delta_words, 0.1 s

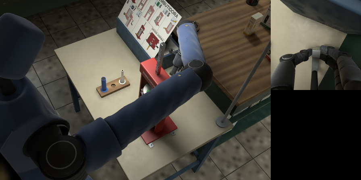R 321 1325 1073, 0 100 0, 68 0 74, 19, tips 0 -20 176, 15 21 177, -15 21 178. Base. Camera 1387, 4 81 58, 100 -5 0

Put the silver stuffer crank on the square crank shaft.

R up 23 tipaway 0 close 15t500529486i500477491m500476490 B500500500
